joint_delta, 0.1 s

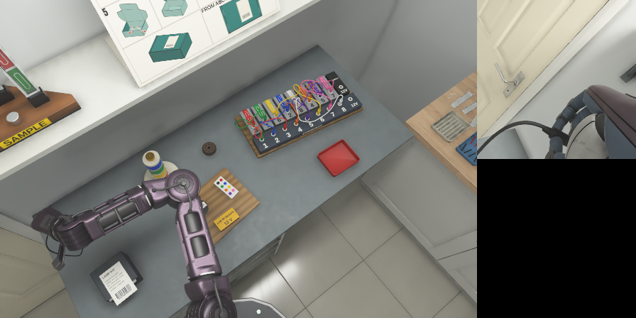R joints 121 84 -107 114 52 -72 61, 496 -420 334, 27 -14 -95, 85 -44 30, 0, tips 12 30 89, 16 47 92, 6 38 53, -9 36 47, -18 35 43. Torso joints 794. Base. Camera -6 -147 1261, -2 -42 -91, -100 9 -2

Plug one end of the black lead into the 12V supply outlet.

R572455498571519455536500t506522485i505478482m500500500r500500500l500500500 B500500500
